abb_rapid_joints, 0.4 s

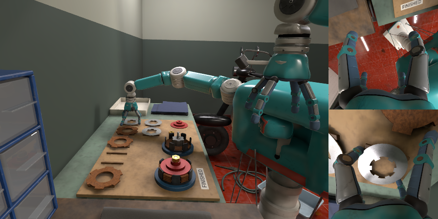R joints 61 92 -80 52 114 -74 28, 389 -737 785, 0 0 -100, 53 -85 0, 102, tips 0 -59 123, 94 0 111, 0 56 123, -95 0 109. L joints 122 52 -67 103 -54 103 -6, 352 104 1092, 0 0 -100, 0 -100 0, 126, tips 0 73 123, 73 0 123, 0 -73 123, -73 0 123. Torso joints 312. Base. Camera 766 330 1223, -47 -83 -31, -87 49 2
T_ROB_R: MoveAbsJ [60.6,92.0,-80.3,51.7,114.2,-73.8,28.3], vmax, fine, tool0;
T_ROB_R: g_MoveTo 102.4;
T_ROB_R: Set_thumb [0.0,-59.3,123.1];
T_ROB_R: Set_index [93.6,0.0,110.8];
T_ROB_R: Set_middle [0.0,56.5,123.1];
T_ROB_R: Set_ring [-95.4,0.0,109.2];
T_ROB_L: MoveAbsJ [121.8,52.1,-66.7,102.7,-53.6,102.6,-5.8], vmax, fine, tool0;
T_ROB_L: g_MoveTo 126.1;
T_ROB_L: Set_thumb [0.0,72.7,123.1];
T_ROB_L: Set_index [72.8,0.0,123.1];
T_ROB_L: Set_middle [0.0,-72.8,123.1];
T_ROB_L: Set_ring [-72.8,0.0,123.1];
Set_torso [311.7];
Set_base [0.0,0.0,0.0];

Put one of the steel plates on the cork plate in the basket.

T_ROB_R: MoveAbsJ [61.1,92.3,-80.1,51.8,113.9,-74.5,28.4], vmax, fine, tool0;
T_ROB_R: g_MoveTo 86.5;
T_ROB_R: Set_thumb [0.0,-54.5,123.9];
T_ROB_R: Set_index [91.6,0.0,112.7];
T_ROB_R: Set_middle [0.0,50.9,123.4];
T_ROB_R: Set_ring [-87.3,0.0,115.7];
Set_base [-0.1,0.0,0.0];
